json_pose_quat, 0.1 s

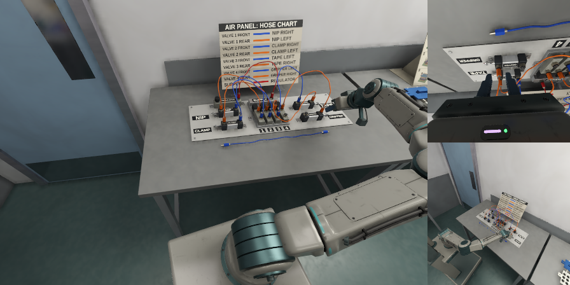R 463 -567 109, 57 -10 -81, 16 99 -2, 30. Base. Camera -3 127 657, 61 -19 -77, -30 -96 0
{"arm": {"position": [0.463, -0.567, 0.109], "rotation": [0.304, 0.073, 0.949, -0.031], "gripper": 0.030}, "base": [0.000, 0.000, 0.000]}

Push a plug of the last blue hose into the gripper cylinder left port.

{"arm": {"position": [0.433, -0.562, 0.125], "rotation": [0.245, 0.012, 0.969, -0.006]}, "base": [0.000, 0.000, -0.001]}
